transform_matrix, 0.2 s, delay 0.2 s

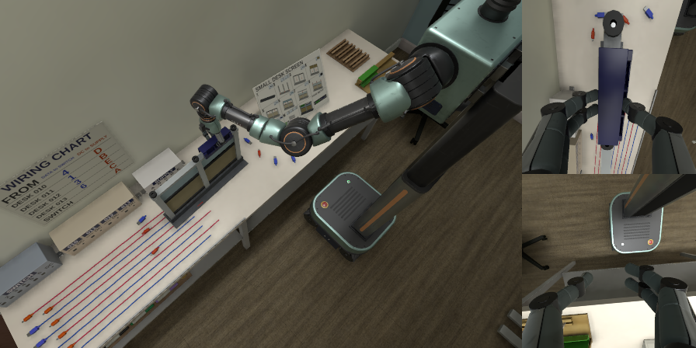R 130 -256 134, -5 4 -100, 2 100 4, 45, tips 0 -31 145, 12 30 146, -12 30 146. L 526 565 309, 2 1 -100, -100 -5 -2, 27, tips 0 24 145, 12 -20 146, -12 -20 147. Base. Camera -49 852 1271, 32 -30 -90, -68 -73 0
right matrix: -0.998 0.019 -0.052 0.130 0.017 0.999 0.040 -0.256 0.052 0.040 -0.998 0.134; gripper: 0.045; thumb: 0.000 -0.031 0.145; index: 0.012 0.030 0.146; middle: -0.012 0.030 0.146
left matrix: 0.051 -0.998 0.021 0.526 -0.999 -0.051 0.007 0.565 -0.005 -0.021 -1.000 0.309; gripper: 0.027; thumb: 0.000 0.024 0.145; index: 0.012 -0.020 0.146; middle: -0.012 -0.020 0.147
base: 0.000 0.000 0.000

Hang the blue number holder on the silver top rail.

right matrix: -0.998 0.019 -0.051 0.131 0.017 0.999 0.040 -0.256 0.052 0.039 -0.998 0.134; thumb: 0.000 -0.032 0.145; index: 0.012 0.031 0.146; middle: -0.012 0.031 0.146
left matrix: 0.051 -0.998 0.022 0.527 -0.999 -0.051 0.007 0.564 -0.006 -0.022 -1.000 0.299; gripper: 0.013; thumb: 0.000 0.011 0.140; index: 0.012 -0.009 0.143; middle: -0.012 -0.008 0.143
